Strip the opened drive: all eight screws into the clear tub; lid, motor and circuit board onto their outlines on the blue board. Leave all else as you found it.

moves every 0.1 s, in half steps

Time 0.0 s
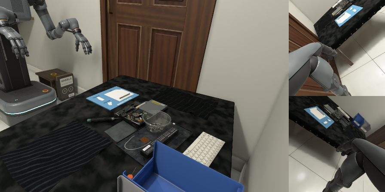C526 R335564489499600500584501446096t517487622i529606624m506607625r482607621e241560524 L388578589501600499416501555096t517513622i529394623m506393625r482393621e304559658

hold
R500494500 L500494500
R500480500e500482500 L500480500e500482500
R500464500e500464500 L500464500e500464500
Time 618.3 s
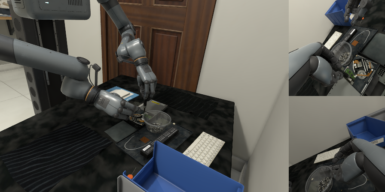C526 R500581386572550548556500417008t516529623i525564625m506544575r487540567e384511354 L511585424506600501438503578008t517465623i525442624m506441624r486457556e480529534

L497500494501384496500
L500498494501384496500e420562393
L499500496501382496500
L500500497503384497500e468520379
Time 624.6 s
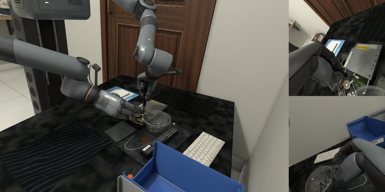C526 R500581386572550548556500417008t516529623i525564625m506544575r487540567e384511354 L512586425494600502540505408008t516466623i524442624m506441624r486457556e506501477

L499502504500400500500
L499502504500386500500e518508568
L497500506500384500500
L496500504500384500500
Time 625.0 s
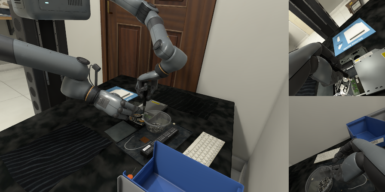C526 R500581386572550548556500417008t516529623i525564625m506544575r487540567e384511354 L512586426495600497594504465008t516466623i524442624m506441624r486457556e510503491

L494500503500384500500e509502613
L494500500499386499500
L493500499499386499500
L491500497499392499500
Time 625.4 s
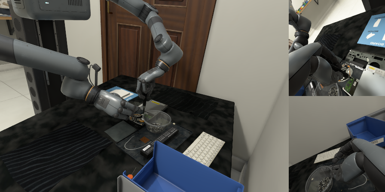C526 R500581386572550548556500417008t516529623i525564625m506544575r487540567e384511354 L511586426499600495592503540008t516466623i524442624m506441624r486457556e510503515

L493500496499404499500
L494500494499412499500
L496500496497420500500
L499500499497426500500
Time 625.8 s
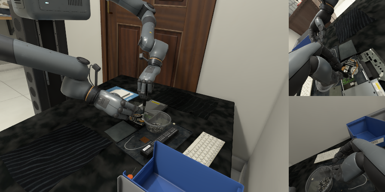C526 R500581386572550548556500417008t516529623i525564625m506544575r487540567e384511354 L510586425503600496538503593008t516466623i524442624m506441624r486457556e507502529

L503500500499426499500
L504500501497422497500e420590539
L501500501499410496500
L500502500500398497500
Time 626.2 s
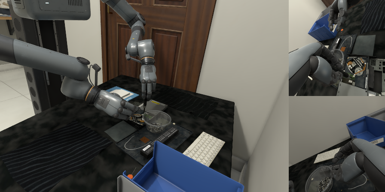C526 R500581386572550548556500417008t516529623i525564625m506544575r487540567e384511354 L510585425505600498478503598008t516466623i524442624m506441624r486457556e491519537

L497502497500390497500
L497502494501384496500
L497502494501382496500
L499502496501384496500e423552390
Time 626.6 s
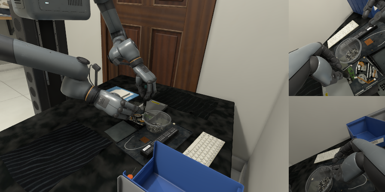C526 R500581386572550548556500417008t516529623i525564625m506544575r487540567e384511354 L511585424505600502412504548008t516466623i524442624m506441624r486457556e467540523

L500502497503384497500
L500502497503386497500e475514380
L500496497503412497500t506465483i499519491m500520489
L501490499504446499500
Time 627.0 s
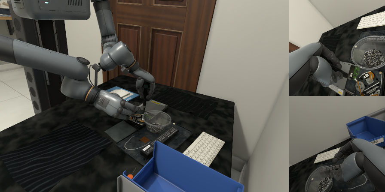C526 R500581386572550548556500417008t516529623i525564625m506544575r487540567e384511354 L511585423503600506404504472008t516466623i524442624m506441624r486457556e459544501

L499490499501512501500e510498510
L496494501500578503500e522498583
R501498504 L497498506501610504500
L499496504500618506500
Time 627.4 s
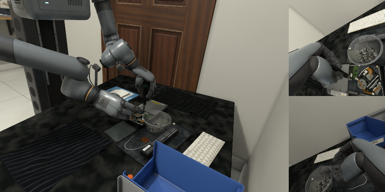C526 R500581386572550548556500417008t516529623i525564625m506544575r487540567e384511354 L511584424504600506401503511008t516466623i524443624m506441624r486457556e463543512

L500498503499620504500e567454614
R499502496 L500498500497620506500
L501496501497616506500
L504496504496614504500e608398556
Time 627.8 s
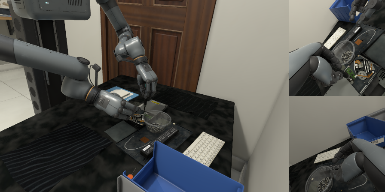C526 R500581386572550548556500417008t516529623i525564625m506544575r487540567e384511354 L511584424504600502446500584008t516466623i524443624m506441624r486457556e480530533

L506496503494602503500
L507494501496588504500
L503496500496580504500
L497496497496580504500
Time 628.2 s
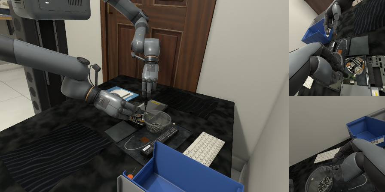C526 R500581386572550548556500417008t516529623i525564625m506544575r487540567e384511354 L511584425503600498512502599008t516466623i524443624m506441624r486457556e501509534

L490496493496584504500
L491496494497588503500
L494498500496594504500
L501498504496600504500
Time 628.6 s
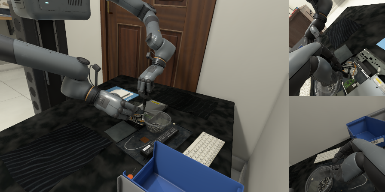C526 R500581386572550548556500417008t516529623i525564625m506544575r487540567e384511354 L510585424499600496570504572008t516466623i524443624m506441624r486457556e509503521

L506498506496610504500
L507498501497616506500
L504500499499620504500
L503500497497620503500e495484377
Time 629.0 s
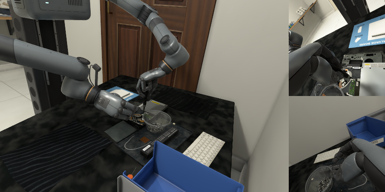C526 R500581386572550548556500417008t516529623i525564625m506544575r487540567e384511354 L512585425493600497600507496008t516466623i524443624m506441624r486457556e510505498

R499498501 L503498497496620501500
L503498497497618500500e485482410
L499500499499618499500
R501500501 L500500500497608497500
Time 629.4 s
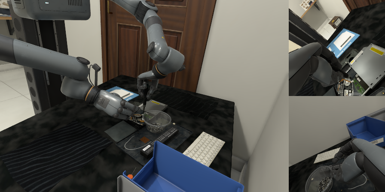C526 R500581386572550548556500417008t516529623i525564625m506544575r487540567e384511354 L512585425492600501560506420008t516466623i524443624m506441624r486457556e507501479

L497502500499576499500
L497502500499544499500
L499504499499518499500
hold
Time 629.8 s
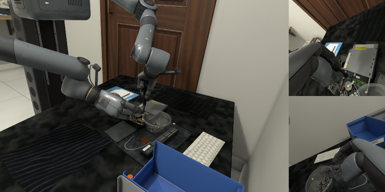C526 R500581386572550548556500417008t516529623i525564625m506544575r487540567e384511354 L512586425493600503526504403008t516466623i524443624m506441624r486457556e507501477

R499500499 L499502499501502499500
hold
L500500500500500500500
hold
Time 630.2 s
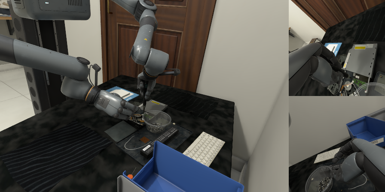C526 R500581386572550548556500417008t516529623i525564625m506544575r487540567e384511354 L512586425494600503525505403008t516466623i524443624m506441624r486457556e506501476

hold
L500496500
L500494500
L500498500
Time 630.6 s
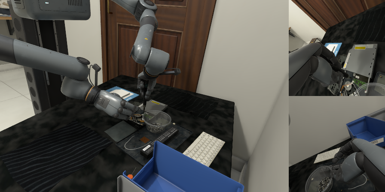C526 R500581386572550548556500417008t516529623i525564625m506544575r487540567e384511354 L512585425494600503525505403008t516466623i524443624m506441624r486457556e507500477

L500504500
hold
hold
hold
L500496500
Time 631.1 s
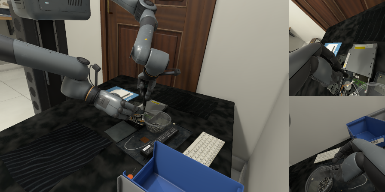C526 R500581386572550548556500417008t516529623i525564625m506544575r487540567e384511354 L512586425494600503525505403008t516466623i524443624m506441624r486457556e506501476

L500494500
L500498500
L500502500
L500504500
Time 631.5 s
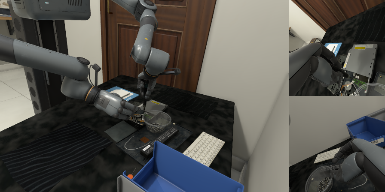C526 R500581386572550548556500417008t516529623i525564625m506544575r487540567e384511354 L512586425494600503525505403008t516466623i524443624m506441624r486457556e506501477

hold
hold
hold
L500496500
L500494500
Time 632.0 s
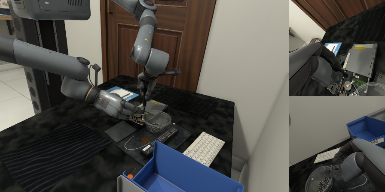C526 R500581386572550548556500417008t516529623i525564625m506544575r487540567e384511354 L512586425494600503525505403008t516466623i524443624m506441624r486457556e506501476

L500498500
L500502500
L500504500
hold
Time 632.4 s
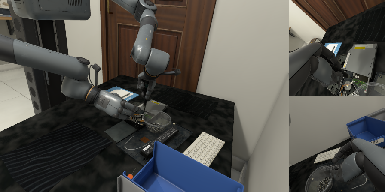C526 R500581386572550548556500417008t516529623i525564625m506544575r487540567e384511354 L512586425494600503525505403008t516466623i524443624m506441624r486457556e506501476

hold
hold
L500502503500480500500e501496501
L500504503500456500500
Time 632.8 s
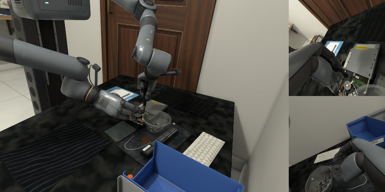C526 R500581386572550548556500417008t516529623i525564625m506544575r487540567e384511354 L512586425494600503531505405008t516466623i524443624m506441624r486457556e506501476

L500502503500426500500
L497502506500400500500
L497502506500388500500e518510568
L497500506500386500500
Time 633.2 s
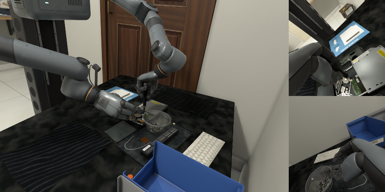C526 R500581386572550548556500417008t516529623i525564625m506544575r487540567e384511354 L512586426494600498589504455007t516466623i524443624m506441624r486457556e509503485

L494500503500386500500
L494500503499386499500e508504614
L493500501499384499500
L493500499499386501500
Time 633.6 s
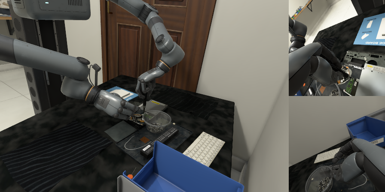C526 R500581386572550548556500417008t516529623i525564625m506544575r487540567e384511354 L511586426499600494592503538007t516466623i524443624m506441624r486457556e510504509

L491500497499394501500
L493500496499402499500e488484581
L493500496499412499500e488484564
L496500496499422499500e478504554
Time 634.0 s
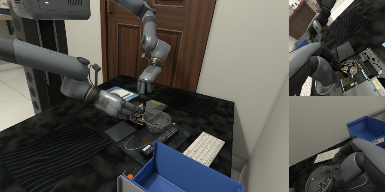C526 R500581386572550548556500417008t516529623i525564625m506544575r487540567e384511354 L510586425503600495545503589007t516466623i524443624m506441624r486457556e508501526

L499500499499424499500
L503500500499424499500
L504500501497422497500e420588539
L500500500497412497500
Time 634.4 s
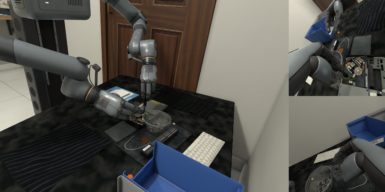C526 R500581386572550548556500417008t516529623i525564625m506544575r487540567e384511354 L511585425505600497488503599007t516466623i524443624m506441624r486457556e497513535

L500500500499400496500
R501498501 L500502500501392496500
L499502496501386496500
R500500500 L497502492501382496500e402578406
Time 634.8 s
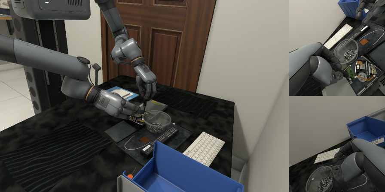C526 R500581387572550548556500417008t516529623i525564625m506544575r487540567e384511354 L511585424506600502419504559007t516466623i524443624m506441624r486457556e472536529

L497502494501384496500e423556390
L500502497503386497500e444534383
L500502497503386497500e473514379
L500498497503408497500
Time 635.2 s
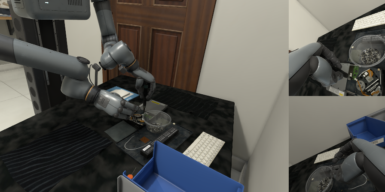C526 R500581386572550548556500417008t516529623i525564625m506544575r487540567e384511354 L511585423503600506402504480007t516466623i524443624m506441624r486457556e460544505

L501492499501438499500
R500500500 L500490500501504501500e507500504
L497492503501572501500e521500579
L497496506500608503500
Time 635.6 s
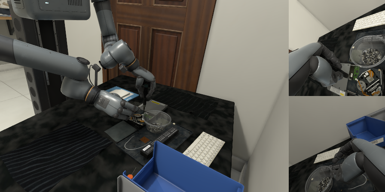C526 R500581386572550548556500417008t516529623i525564625m506544575r487540567e384511354 L511584423503600506400503498007t516466623i524443624m506441624r486457556e461544505

L499496504500618503500
R501500501 L500498503499620504500
R499500499 L500498500499620504500e582438603
R499500499 L501496501497616503500
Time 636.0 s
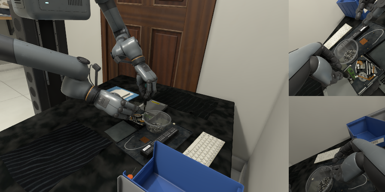C526 R500581386572550548556500417008t516529623i525564625m506544575r487540567e384511354 L511584424505600503427501569007t516466623i524443624m506441624r486457556e473535528

L504496504496614504500
L504496504496604504500
L506494503496588504500
L506496500496582504500
